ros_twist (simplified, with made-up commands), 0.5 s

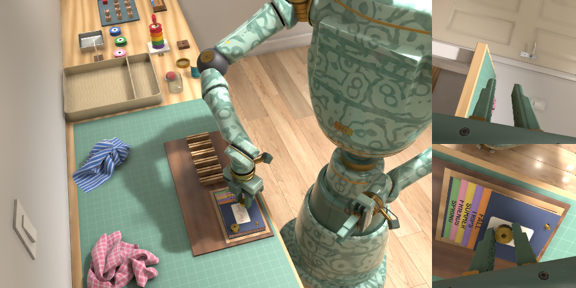R 429 -125 65, -2 0 -100, -3 100 0, 24. L 344 153 70, 99 1 -10, 10 0 99, 24. Base. Camera 1044 448 1125, -48 -53 -70, -70 71 -5

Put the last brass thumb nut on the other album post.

right_twist: {linear: {x: -0.004, y: 0.110, z: -0.001}, angular: {x: 0.02, y: 0.00, z: 0.40}}
right_gripper: {position: 0.015}
left_twist: {linear: {x: 0.000, y: 0.000, z: 0.000}, angular: {x: 0.00, y: 0.00, z: 0.00}}
left_gripper: {position: 0.024}
cmd_vel: {linear: {x: 0.000, y: 0.000}, angular: {z: 0.000}}
